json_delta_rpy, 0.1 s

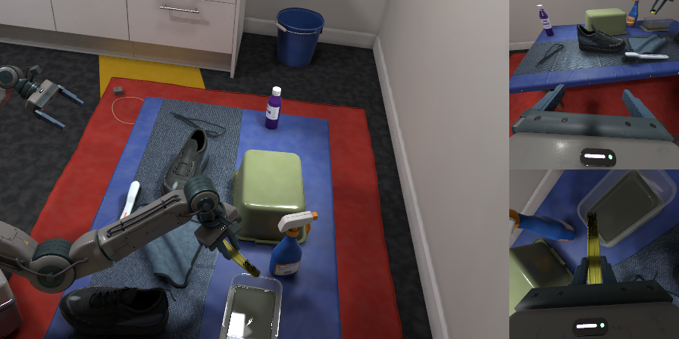R 696 -658 128, 29 -25 -92, -95 -17 -26, 23. L 622 73 128, 54 -70 -46, -82 -57 -9, 110. Camera 144 -1233 1132, 53 51 -67, 75 -65 10

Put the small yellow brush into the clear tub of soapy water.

{"right": {"position": {"x": -3.9, "y": -15.3, "z": -0.6}, "rotation": {"roll": 1.5, "pitch": -0.4, "yaw": -3.6}, "grip": 0.00}}
